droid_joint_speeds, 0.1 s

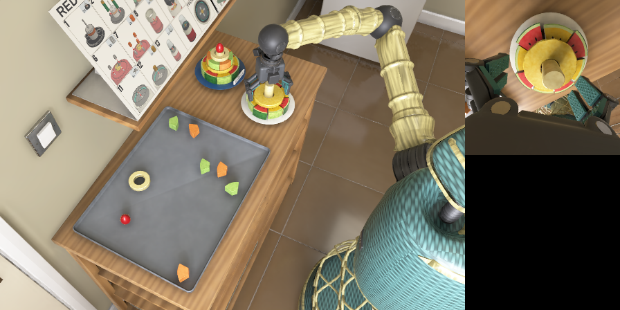R joints 131 71 73 117 -69 -104 -70, 571 -393 945, 0 -1 -100, -90 -44 1, 112. Torso joints 379. Camera 481 570 2036, 11 -53 -84, -97 -22 1

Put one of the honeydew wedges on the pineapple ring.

[0.02, -0.27, -0.09, -0.04, 0.10, 0.15, 0.95, 0.00, 0.000]
